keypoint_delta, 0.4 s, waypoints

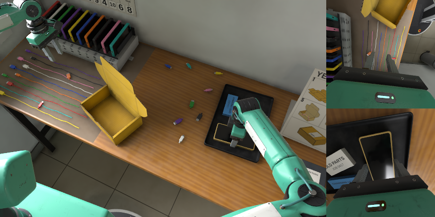R 254 1021 478, 0 100 0, -34 0 -94, 77. L -454 802 737, 11 99 -13, -47 -6 -88, 35. Base. Camera 1044, -3 86 51, 100 4 0

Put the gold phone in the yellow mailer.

R488409497497501489503501510 B500500500
